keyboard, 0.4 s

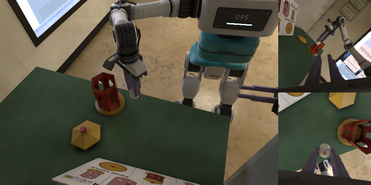R -59 585 481, 1 100 -1, -62 1 78, 35. L 339 561 433, -97 0 22, 13 -80 59, 20. Base. Camera 755, -5 78 62, 100 6 0

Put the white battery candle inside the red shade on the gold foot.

R> a63 r52 w30 x5
